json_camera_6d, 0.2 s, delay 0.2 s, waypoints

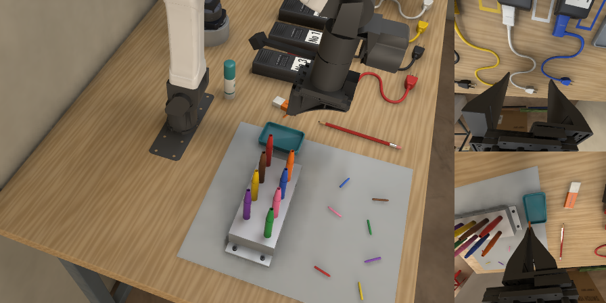R 118 -78 802, -8 62 78, 35 -71 61, 3. L 430 -479 1114, 4 58 82, 40 -76 52, 75. Camera 695, 0 -61 -79
{"right": {"position": [0.118, -0.078, 0.802], "rotation": [-0.933, -0.320, 0.164, 0.351, -0.713, 0.607], "gripper": 0.003}, "left": {"position": [0.430, -0.479, 1.114], "rotation": [-0.914, -0.311, 0.259, 0.403, -0.755, 0.517], "gripper": 0.075}}

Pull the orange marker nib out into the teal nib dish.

{"right": {"position": [0.119, -0.057, 0.843], "rotation": [-0.936, -0.350, -0.027, 0.263, -0.749, 0.609], "gripper": 0.000}, "left": {"position": [0.430, -0.479, 1.114], "rotation": [-0.914, -0.311, 0.259, 0.403, -0.755, 0.517], "gripper": 0.075}}
